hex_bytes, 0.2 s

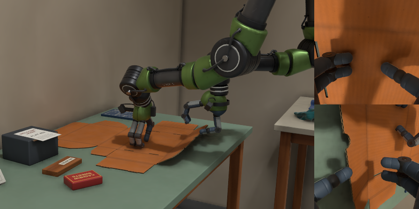R 130 399 1418, -55 82 17, -78 -58 23, 42, tips 0 -30 129, 12 29 130, -12 29 130. L -37 451 1391, 0 100 2, 38 -2 92, 42, tips 0 30 129, 12 -29 131, -12 -29 130. Base. Camera 455, 1 22 98, 100 -3 0

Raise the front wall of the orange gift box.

7F68957E281F804806CDB800800800800800800800800800800800800800800800980800800800800800800800800800800800800
